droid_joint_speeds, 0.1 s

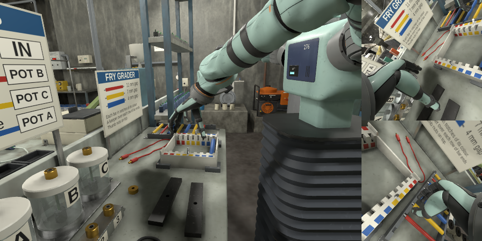R joints 82 59 -94 113 81 -77 112, 448 -170 984, -24 4 -97, 96 -14 -25, 23, tips 13 21 105, 18 57 106, 3 57 106. L joints 90 72 -100 117 -131 42 -138, 473 186 1045, 0 -1 -100, -88 48 0, 81, tips 13 10 103, 18 -89 104, 3 -90 105. Torso joints 349. Base. Camera 460 731 1229, 6 -96 -26, -100 -5 -4

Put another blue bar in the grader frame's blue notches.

[-0.23, 0.49, 0.04, 0.02, -0.61, 0.28, -0.26, 0.71, 0.000, 0.000, 0.000, 0.000, 0.000, 0.000, 0.000, 0.000, 0.000, 0.00, 0.00, 0.00, -0.01, 0.01, -0.01, -0.01, 0.00, 0.000, 0.000, 0.000, 0.000, 0.000, 0.000, 0.000, 0.000, 0.000, 0.000, 0.000, 0.000, 0.00]
